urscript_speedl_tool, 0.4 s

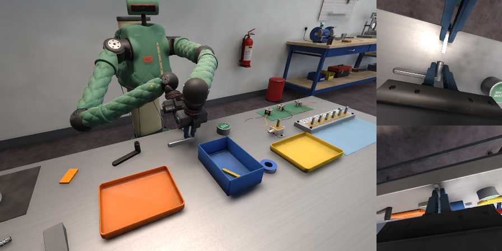R -33 402 714, 27 77 -58, 91 0 43, 7. L 0 405 645, -11 96 24, 90 0 43, 18. Camera 421, 0 49 87, 100 1 0

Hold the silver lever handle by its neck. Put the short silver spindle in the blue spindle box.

speedl(in_tool([-0.075, -0.017, -0.137, -0.23, 0.03, -0.28]), a=5) # right
rq_move(255) # right
speedl(in_tool([0.000, 0.000, 0.000, 0.00, 0.00, 0.00]), a=5) # left
rq_move(255) # left
